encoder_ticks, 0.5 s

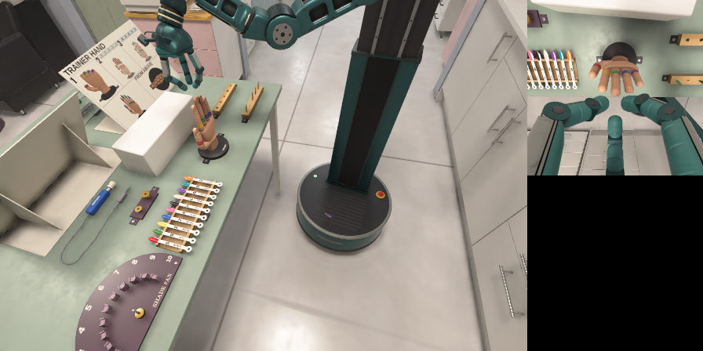R joints 61 60 67 25 -96 152, 407 -489 1142, 0 6 -100, -92 38 2, 18, tips 0 -17 152, 15 9 152, -15 9 152. Torso joints 749. Base. Camera 922 9 1556, -54 -30 -79, -41 91 -7
2744,2730,2815,2336,955,3781,18,0,-17,152,15,9,152,-15,9,152,749,0,0,2048

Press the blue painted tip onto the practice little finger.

2743,2724,2818,2335,959,3780,18,0,-18,152,15,9,152,-15,9,152,801,0,0,2048
